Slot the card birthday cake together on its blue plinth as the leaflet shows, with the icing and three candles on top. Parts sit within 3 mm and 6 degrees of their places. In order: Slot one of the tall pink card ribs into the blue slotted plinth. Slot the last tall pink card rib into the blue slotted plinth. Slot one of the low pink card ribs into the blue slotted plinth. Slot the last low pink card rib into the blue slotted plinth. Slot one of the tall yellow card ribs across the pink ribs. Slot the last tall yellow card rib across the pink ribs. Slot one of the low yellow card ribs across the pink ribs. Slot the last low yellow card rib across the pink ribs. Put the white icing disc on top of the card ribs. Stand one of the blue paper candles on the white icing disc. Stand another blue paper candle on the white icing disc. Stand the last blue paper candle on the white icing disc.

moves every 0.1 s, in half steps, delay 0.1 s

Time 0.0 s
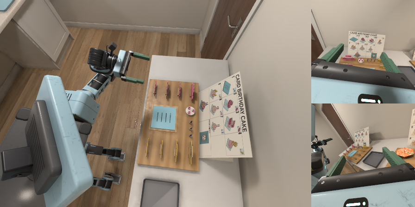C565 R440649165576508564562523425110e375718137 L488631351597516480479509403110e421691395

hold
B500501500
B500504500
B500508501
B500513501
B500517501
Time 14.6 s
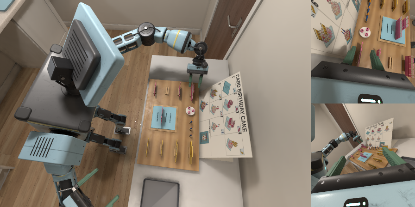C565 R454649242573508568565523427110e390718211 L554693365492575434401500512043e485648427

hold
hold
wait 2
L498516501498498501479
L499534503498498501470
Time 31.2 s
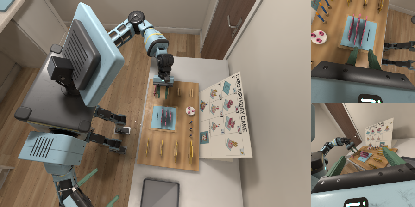C565 R454649242573507568565523427110e390718212 L503697354493579439401500511037e465648456

L463516590504502500504
L472514566
L482508541503500501500
L492504521
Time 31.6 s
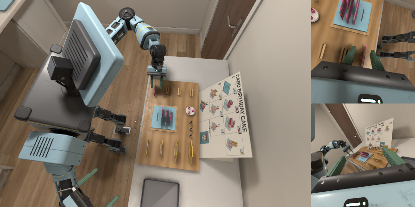C565 R454649242573507568565523427110e390718211 L496700371493580440401501512044e453652466

L498502508
hold
L501500502
hold
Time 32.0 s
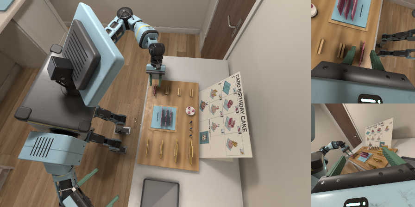C565 R454649242573508568565523427110e390718211 L495700373493581441401500512044e452652467

L500500500
hold
hold
L498516497500500500479
L495532496500500500470
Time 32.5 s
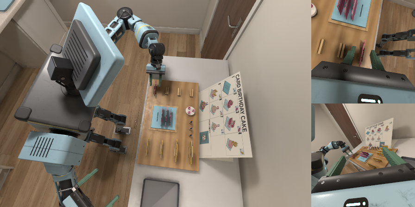C565 R454649242573508568565523427110e390718211 L495701373493581441401500512043e452652467

L496540498
L500540500e505504497
L500524500e503498498
L500508500e500496500
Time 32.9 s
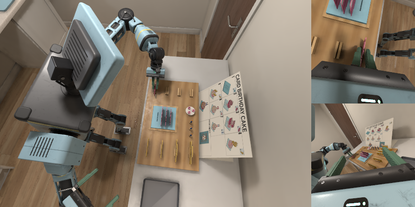C565 R454649242573508568565523427110e390718211 L494709373493581441401500512014e453653466

hold
L500500500500500500486
hold
hold
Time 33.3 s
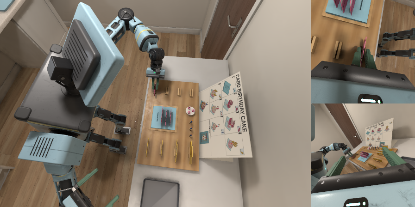C565 R454649242573508568565523427110e390718212 L494709373493581441401500512007e453652466

hold
R503502501500500500496 L500496500
R517510509494496501500 L501478497
R534520517488490503493 L500460488
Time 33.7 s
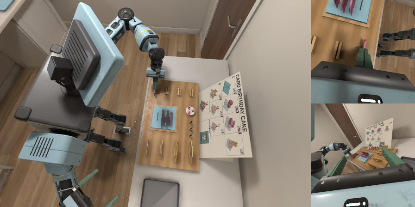C565 R454649242573508568565522427106e390718212 L494708373493581441401500512001e453652466

R553530527483484503500 L503462454
R566538533480480505492 L504478421
R575544537476478507500 L506492401
R576546538475478505493 L508500395e574480428
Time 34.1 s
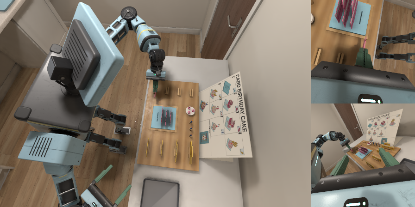C565 R466656249563520575573515434091e393714208 L495701361493581441401500512001e459648461

R575544539475476505500 L507502394e571486423
R574544538474478506492 L505502395
R574544535474478506500e566448475 L505500399
R577546536475478505493e583460490 L505502406
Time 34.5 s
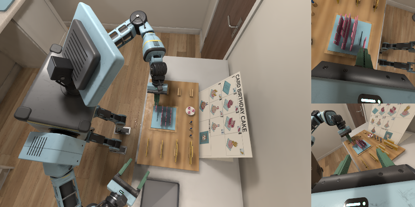C565 R482666257548537579584507446076e402703200 L497702338493581441401500512001e474643445

R577544536475478505500e593472508 L506510431
R575544537475478505493e599480522 L503514459
R574544538475478505500e602484535 L502512480
R575544537473478505492 L500506493
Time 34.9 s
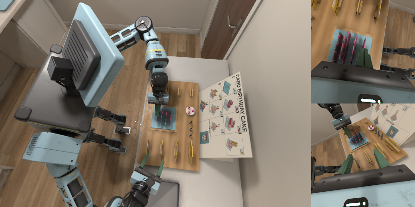C565 R500678266531555578593502462062e427696203 L498704325493581441401500512001e483642430

R577542536473476505500 L501502497
R574544535475476505493
R572542534475478505500
R568538532477480504497
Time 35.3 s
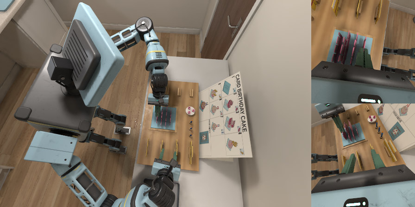C565 R514686273517568571597500477047e442692212 L498705324493581441401500512001e483642430

R554528524481486504500
R534520515488492503500
R518510508493496500500
R509504504497498499500
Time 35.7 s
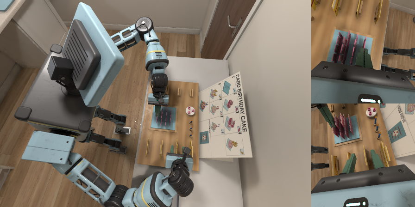C565 R524692277508577563599500487044e455686222 L498705325493581441401500512001e483642430

hold
hold
R500500500
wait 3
L500504500498500501500
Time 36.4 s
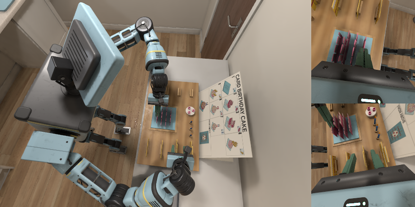C565 R524692278508577563599500487044e456686223 L498705325493580441401500512001e483642430

L500508500
L500510500
L499510498
L499510498
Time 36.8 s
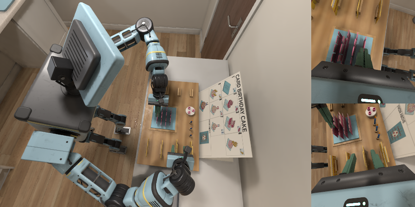C565 R524692278508577563599500487044e456686223 L498706325493580440401500512001e483643430

L500510500
L501510502
L500510500
L500506500
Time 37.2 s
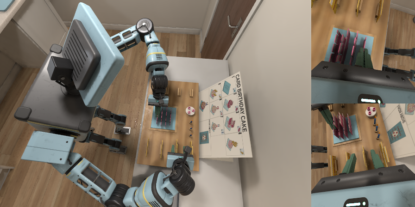C565 R524692278508577563599500487044e456686223 L498708325493580440401500512001e483644430

hold
hold
R499512498500500500485
R497524499497500499473
R497532499
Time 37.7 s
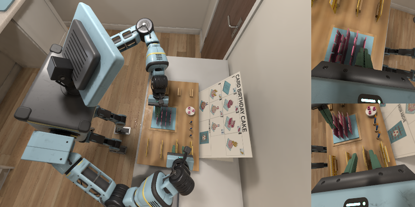C565 R524694278508578562599500487021e455687222 L498708324493580441401500512001e484644430

R497534499498500501493
R499532498
R500528500
R501516502
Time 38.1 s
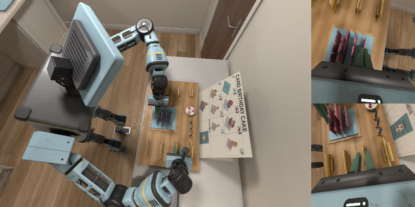C565 R523700277508578562599500487014e453690222 L498708324493580441401500512001e484644430

R501506502
hold
R500500500500498500486 L500504500497500499512
hold
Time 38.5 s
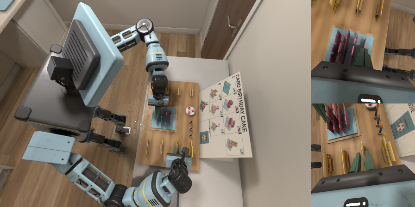C565 R524702277507578562599500488004e453691222 L498709325493580440401500512009e483644430

R500500500 L500502500500500500500
hold
R500488500500502500500 L500488500
R499464503500504500500 L500466500
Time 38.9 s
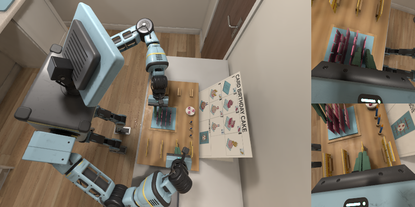C565 R524701277507578562599500488001e453690222 L498708325493580441401500512013e483644430

R497448514499510498500 L501442506497500499500
R494446529499522498500 L506426518494500501500e482486532
R493456539500532500500 L511434542487498501500e470508560
R493470544500536500500e500508504 L521462571478496502500
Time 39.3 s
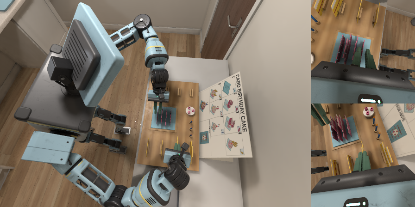C565 R522690283517578560596499473001e454687221 L499694329493577436401501511013e479641437

R493484546500538500500 L527486589472494503508e443546599
R493486546500538500500 L531494595470494504500e433542595
R491484543500536500500 L530492594469496502518e431530580
R491486543500536500500 L528494595469496502500e431526571
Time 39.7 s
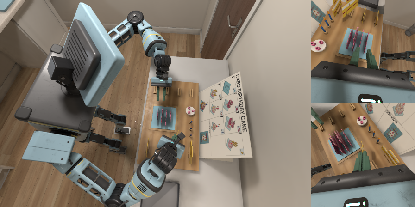C565 R521687292533578552585499448001e455689223 L505692349495561421400501507031e465650456

R492484542502538499500 L529492592469494502509e436520557
R491488543501538502500 L528494590470494504500e445516544
R492482542500536500500 L525490578473496502504e459510529
R491488543498536501500 L519496559482498501500e474506518
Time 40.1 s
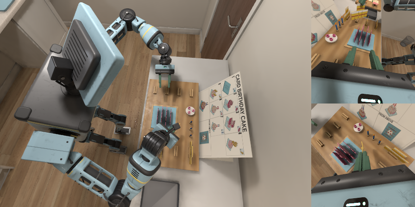C565 R519683302547578542568499426001e459688229 L510690368498543410400500502044e453653466

R491486540500538500500 L512496535488498500500e486498511
R490486541500538500500 Le493500504
R487486540500538500500e533468541 L501500502
R488480542499538498500e532448530
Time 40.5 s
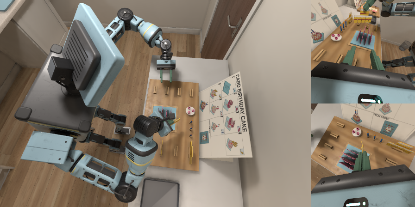C565 R516680311557578527545499410001e466684238 L512690372499538408400500501044e451654467

R489484539500538500500e530444535
R489486539500536500500e531446544
R488486542500536500500e530444550
R487486540500536500500e525444555
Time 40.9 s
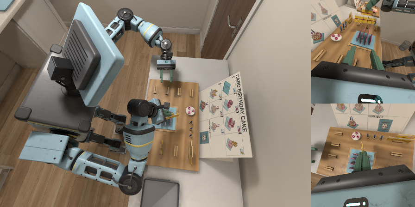C565 R514677319562577511519499402001e472672247 L512690372499538408400500501044e451654467

R487484540500538500500e522444561
R486490539500536500500e518448561
R489502532500530500500e511456547
R493514520500518500500e504468523
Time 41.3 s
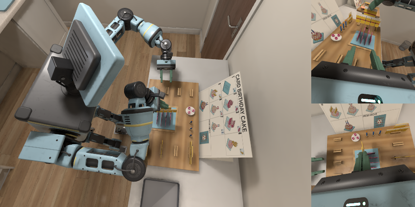C565 R511675327563577494493499400001e476661259 L512690373499538408400500501044e451654467

R496520509500510500500e501480509
R498514504e500486500
R499506503e500486500
Re499480494
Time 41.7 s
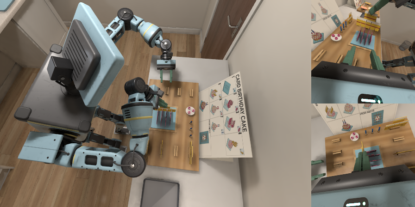C565 R510678328563577491488499401001e476658260 L512690372499538408400500501044e451653467

hold
R500500500
hold
R500500500500502500500
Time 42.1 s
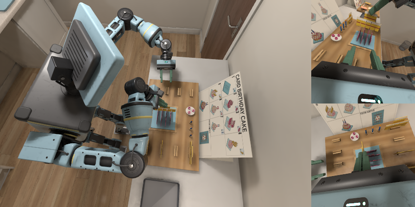C565 R510678329563577492488499401001e476655259 L512690372499538408400500501044e451653467

hold
hold
hold
R500504500
R498508501503500501500e499492494
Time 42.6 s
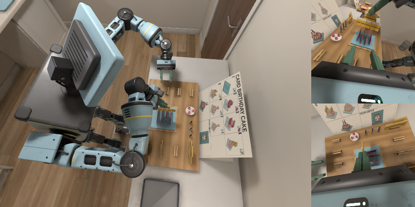C565 R510678329563577491487499401001e476655259 L512690372499538408400500501044e451653467

R498510501e499490494
R500510500e499490494
R500512500e498486492
R500510500e498486497
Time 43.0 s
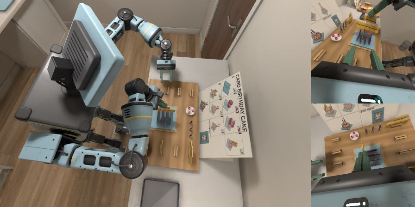C565 R510680329563577492487500401001e476654258 L512690372499538408400500501044e451654467

R500510500e498486497
R500512500e499492498
R500512500e498486497
R500512500e498486497
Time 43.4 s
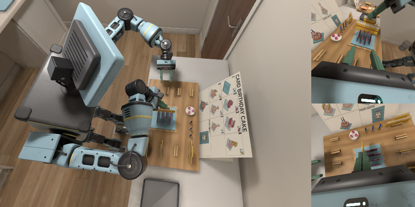C565 R510683329563577492487500401001e475651257 L512690372499538408400500501044e451653467

R500510500e498488497
R500510500e498488497
R500510500e498488497
R500512500
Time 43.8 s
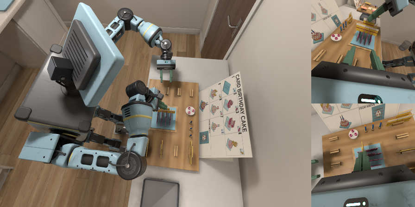C565 R510685329563577492488500401001e475648257 L512690372499538408400500501044e451653467

R500512500
R500512500
R500512500
R500512500
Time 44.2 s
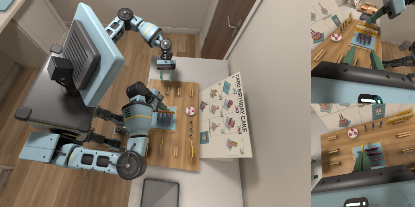C565 R510688329563577492488500401001e475649256 L512690372499538408400500501044e451653467

R500512500
R500510500
R500510500
R500510500
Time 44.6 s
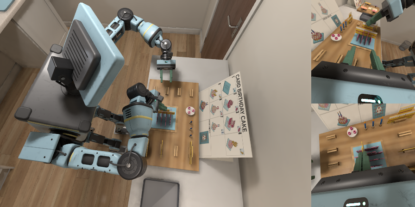C565 R510690329563577492488500401001e475650256 L512690372499538408400500501044e451653467

R500512500
R500512500
R500512500
R500510500
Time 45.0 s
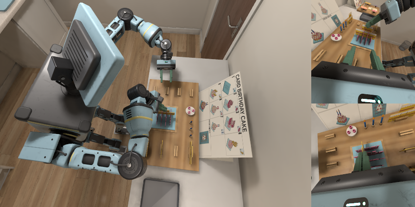C565 R510692329563577492488500401001e475651256 L512690372499538408400500501044e451653467

R500512500
R500512500
R500512500
R500510500
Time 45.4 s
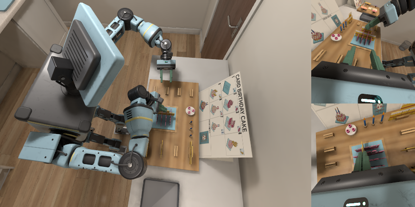C565 R510695329563577492488500401001e475653256 L512690372499538408400500501044e451653467

R500510500
R500512500
R500512500
R500512500
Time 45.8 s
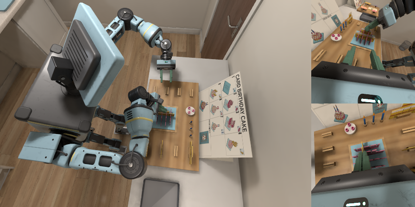C565 R510697329563577492488500401001e475654256 L512690372499538408400500501044e451653467

R500508500
hold
hold
R500500500
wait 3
R500500500500500500512
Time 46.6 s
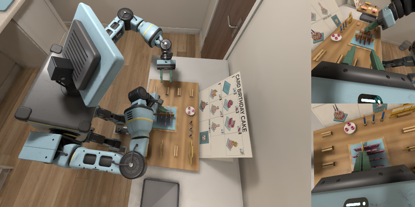C565 R510698329563577492488500401001e475655256 L512690372499538408400500501044e451653467

hold
hold
hold
R502492499
R504474495500496500500
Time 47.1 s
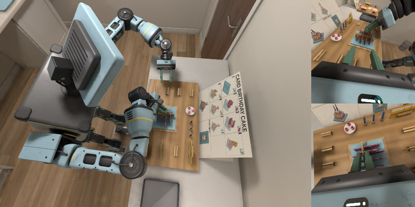C565 R510698329563577492488500401012e475654256 L512690372499538408400500501044e451653467

R511464487500488500500
R519472473500478500500
R526484461502468499500
R530494457502464499500
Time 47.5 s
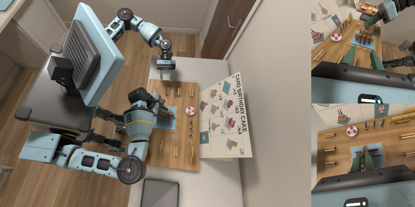C565 R512693326563577497496500400012e474652250 L512690373499538408400500501044e451653467

R528502458500464500500
R528504458500464500500
R529502459502464499503
R528502458502464499500e464508435
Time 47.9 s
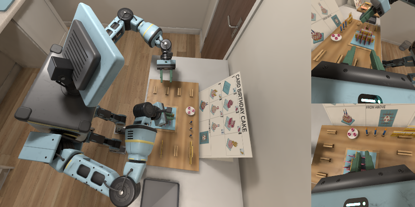C565 R519692317562577515523500403012e468654234 L512690372499538408400500501044e451653467

R528502458500462500504e465504444
R527502459500462500500e466506450
R527502459502464499504
R526506457500464500500
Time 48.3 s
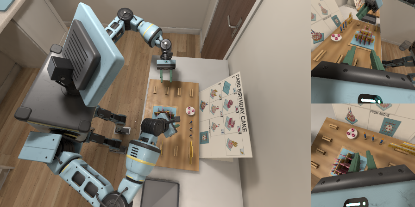C565 R525693308556577531549500413019e461656222 L512689372499538408400501501044e451653467

R526502457500464500504
R526502457502462499500
R526502457502462499503
R525502455499464498500
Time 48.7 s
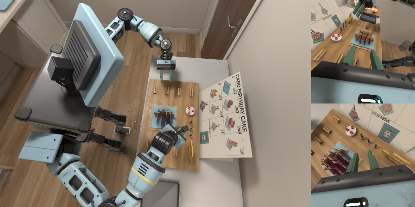C565 R531694297544577547573501431030e455660215 L512690372499538408400500501044e451654467

R526502457499464498504
R526502457501462497500
R525504455502462499504
R523504456500462500500
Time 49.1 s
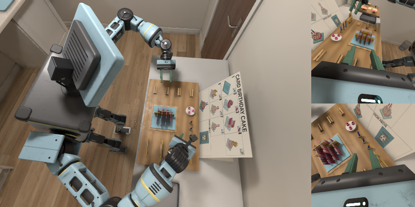C565 R536694289532577556587500450034e456662215 L512690372499538408400500501044e451654467

R523502456499464498504
R524502458501464497500
R520502460501468497500
R513504471499478498500
